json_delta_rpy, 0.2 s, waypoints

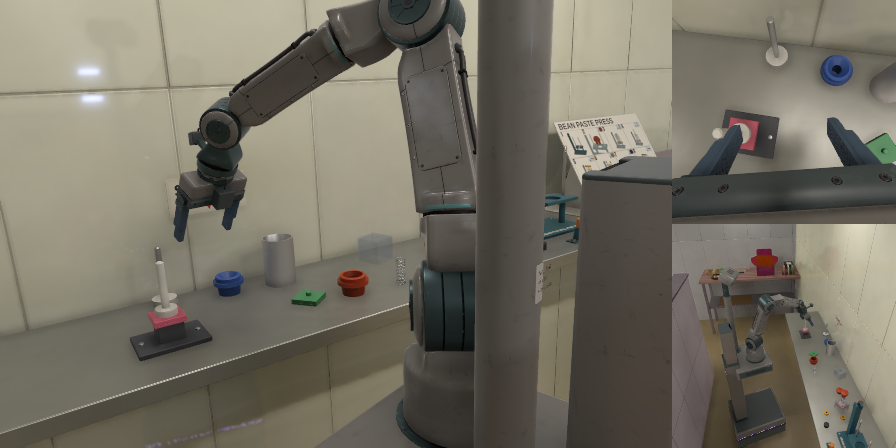R 578 43 201, 50 -1 -87, -2 -100 0, 91. Base. Camera -257 528 423, 69 -69 -24, -72 -70 -6

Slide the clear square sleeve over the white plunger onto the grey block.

{"arm": {"position": {"x": -1.5, "y": -99.0, "z": -10.0}, "rotation": {"roll": 0.2, "pitch": 0.1, "yaw": -18.2}}, "base": {"forward": 0.1, "left": 0.0, "turn_left": 0.0}}
